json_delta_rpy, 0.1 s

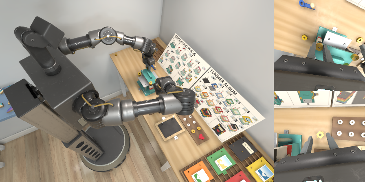R 582 -291 71, 50 -4 -87, -7 -100 0, 46. L 625 -44 148, 0 0 -100, -22 -98 0, 23. Base. Camera 30 -571 1027, 36 41 -84, 72 -70 -4

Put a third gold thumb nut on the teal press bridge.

{"left": {"rotation": {"roll": 0.1, "pitch": -0.1, "yaw": -12.2}, "grip": 0.13}}
